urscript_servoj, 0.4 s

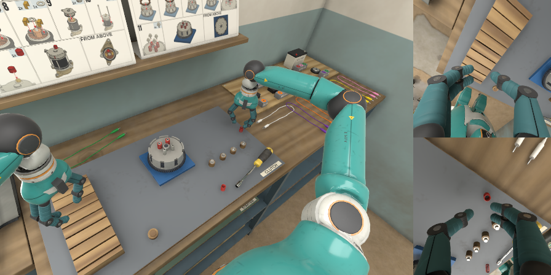R joints 127 90 -99 84 -73 85 -18, 549 -435 79, -1 0 -100, -81 -58 0, 30, tips 0 -24 146, 12 22 146, -12 23 147. L joints 129 77 -71 106 -69 102 1, 478 208 185, 0 0 -100, 50 -87 0, 30, tips 0 24 145, 12 -23 147, -12 -23 147. Torso joints 345. Base. Camera 130 133 692, 50 -47 -73, -60 -79 9
servoj([2.2217, 1.5768, -1.7353, 1.4625, -1.2745, 1.4766, -0.3080]) # right
rq_move(195) # right
set_thumb([0.000, -0.024, 0.146]) # right
set_index([0.012, 0.022, 0.146]) # right
set_middle([-0.012, 0.023, 0.147]) # right
servoj([2.2437, 1.3388, -1.2453, 1.8497, -1.1980, 1.7722, 0.0148]) # left
rq_move(195) # left
set_thumb([0.000, 0.024, 0.145]) # left
set_index([0.012, -0.023, 0.147]) # left
set_middle([-0.012, -0.023, 0.147]) # left
set_torso([0.345])
set_base([0.000, 0.000, 0.0000])

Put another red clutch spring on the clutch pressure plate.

servoj([2.2187, 1.5880, -1.7961, 1.4543, -1.2670, 1.4201, -0.3347]) # right
rq_move(196) # right
set_index([0.012, 0.023, 0.146]) # right
servoj([2.2455, 1.3381, -1.2450, 1.8488, -1.1976, 1.7740, 0.0153]) # left
set_index([0.012, -0.022, 0.147]) # left
